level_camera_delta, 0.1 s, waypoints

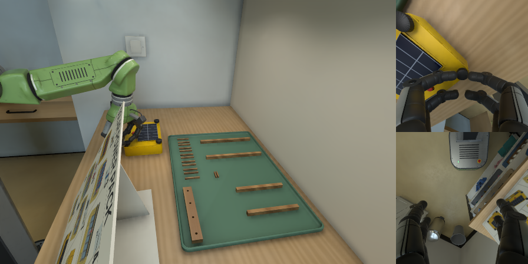R -449 179 54, 0 100 0, 68 0 73, 126, tips 18 -74 147, 18 74 147, -18 74 147, -18 -74 147. L -234 391 611, -13 99 8, -54 -1 -84, 16, tips 18 16 130, 18 -16 129, -18 -13 128, -18 13 128. Base. Camera 1237, 2 49 87, 100 -5 0

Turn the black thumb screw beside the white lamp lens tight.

R500500500r500500500 L507500506501560500484t500492497i500511496m500507497r500493497 B500500500
